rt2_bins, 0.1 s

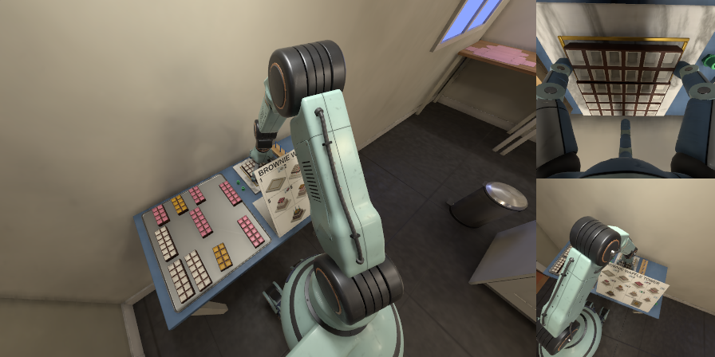R 503 -136 44, 18 1 -98, 46 88 9, 138, tips 0 -83 146, 66 38 146, -63 36 147. Base. Camera 32 166 700, 48 -36 -80, -60 -80 0

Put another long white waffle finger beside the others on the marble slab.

0 128 128 128 128 128 128 8 128 127 128 128 128 128 128 128 128 128 128 128
